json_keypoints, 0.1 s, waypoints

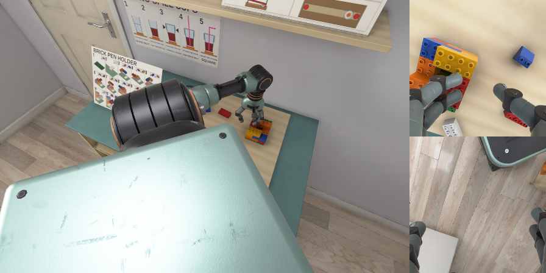R 249 -332 743, 0 0 -100, 34 94 0, 126, tips 0 -75 146, 12 74 147, -12 74 147. L 442 522 918, 2 -1 -100, -90 44 -2, 38, tips 0 28 145, 12 -27 146, -12 -27 147. Base. Head 71 55. Camera 75 69 1588, 19 53 -82, 94 -33 0
{"right": {"points": [249.0, -332.0, 863.4, 223.6, -400.6, 743.5, 273.9, -263.4, 743.3], "thumb": [0.0, -74.9, 145.6], "index": [11.5, 73.7, 146.7], "middle": [-11.5, 73.7, 146.7]}, "left": {"points": [439.9, 522.5, 1037.8, 416.1, 534.4, 917.3, 468.2, 508.7, 918.4], "thumb": [0.0, 28.1, 145.0], "index": [11.5, -26.8, 146.2], "middle": [-11.5, -27.3, 146.5]}, "base": [0.0, 0.0, 0.000], "head": [1.235, 0.968]}

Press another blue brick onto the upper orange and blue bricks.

{"right": {"points": [249.1, -332.2, 863.1, 223.2, -400.6, 743.1, 274.7, -263.9, 743.0], "index": [11.5, 73.6, 146.8], "middle": [-11.5, 73.6, 146.8]}, "left": {"points": [392.9, 529.1, 1026.5, 380.8, 553.3, 906.0, 406.7, 501.4, 907.0], "thumb": [0.0, 28.4, 145.1], "index": [11.5, -27.0, 146.2], "middle": [-11.5, -26.7, 146.4]}, "base": [0.0, -0.1, -0.001], "head": [1.231, 0.967]}
